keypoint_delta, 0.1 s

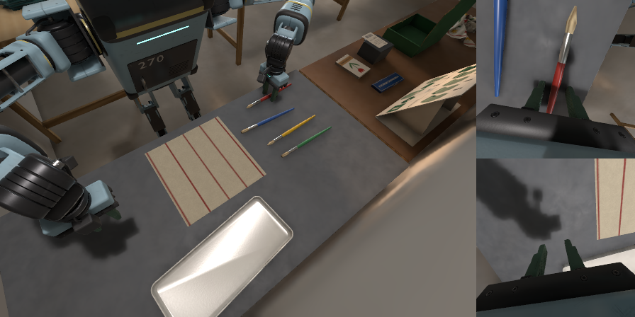R -278 513 114, 0 100 0, 81 0 58, 35. L 157 647 660, 0 100 -1, -60 1 80, 40. Base. Camera 660, 4 88 48, 100 -5 0

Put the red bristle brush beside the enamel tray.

R500500500500500500500500500 L499499501519500476483500524 B500500500
